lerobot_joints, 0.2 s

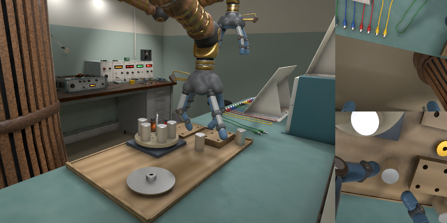R joints 41 69 -110 100 65 -76 46, 618 -138 98, 0 0 -100, 94 34 0, 54, tips 0 -36 179, 146 0 158, 0 37 179, -146 0 158. L joints 45 72 -74 84 69 -103 145, 777 327 338, 0 0 -100, 37 -93 0, 195, tips 0 110 179, 110 0 179, 0 -110 179, -110 0 179. Torso joints 567. Camera 548 -838 330, -5 96 -26, 100 6 3
{"right_j1.pos": 41.2, "right_j2.pos": 69.3, "right_j3.pos": -109.9, "right_j4.pos": 100.3, "right_j5.pos": 65.1, "right_j6.pos": -75.6, "right_j7.pos": 46.1, "right_grip.pos": 28, "right_thumb_x.pos": 0.0, "right_thumb_y.pos": -36.5, "right_thumb_z.pos": 178.6, "right_index_x.pos": 145.8, "right_index_y.pos": -0.1, "right_index_z.pos": 157.8, "right_middle_x.pos": -0.1, "right_middle_y.pos": 37.0, "right_middle_z.pos": 179.1, "right_ring_x.pos": -145.7, "right_ring_y.pos": 0.2, "right_ring_z.pos": 157.9, "left_j1.pos": 45.1, "left_j2.pos": 71.7, "left_j3.pos": -73.9, "left_j4.pos": 83.5, "left_j5.pos": 69.4, "left_j6.pos": -102.9, "left_j7.pos": 145.1, "left_grip.pos": 100, "left_thumb_x.pos": 0.0, "left_thumb_y.pos": 109.7, "left_thumb_z.pos": 178.8, "left_index_x.pos": 109.8, "left_index_y.pos": 0.0, "left_index_z.pos": 178.8, "left_middle_x.pos": 0.0, "left_middle_y.pos": -109.8, "left_middle_z.pos": 178.8, "left_ring_x.pos": -109.8, "left_ring_y.pos": 0.0, "left_ring_z.pos": 178.8, "t1.pos": 566.8}

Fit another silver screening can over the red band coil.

{"right_j1.pos": 41.0, "right_j2.pos": 68.0, "right_j3.pos": -110.7, "right_j4.pos": 98.4, "right_j5.pos": 64.0, "right_j6.pos": -74.5, "right_j7.pos": 45.2, "right_grip.pos": 23, "right_thumb_x.pos": 0.0, "right_thumb_y.pos": -32.5, "right_thumb_z.pos": 178.6, "right_index_x.pos": 145.1, "right_index_y.pos": -0.1, "right_index_z.pos": 157.8, "right_middle_x.pos": -0.1, "right_middle_y.pos": 31.0, "right_middle_z.pos": 179.1, "right_ring_x.pos": -145.9, "right_ring_y.pos": 0.2, "right_ring_z.pos": 157.9, "left_j1.pos": 45.1, "left_j2.pos": 71.8, "left_j3.pos": -73.9, "left_j4.pos": 83.5, "left_j5.pos": 69.4, "left_j6.pos": -102.9, "left_j7.pos": 145.1, "left_grip.pos": 100, "left_thumb_x.pos": 0.0, "left_thumb_y.pos": 109.7, "left_thumb_z.pos": 178.8, "left_index_x.pos": 109.8, "left_index_y.pos": 0.0, "left_index_z.pos": 178.8, "left_middle_x.pos": 0.0, "left_middle_y.pos": -109.8, "left_middle_z.pos": 178.8, "left_ring_x.pos": -109.9, "left_ring_y.pos": 0.0, "left_ring_z.pos": 178.8, "t1.pos": 566.8}
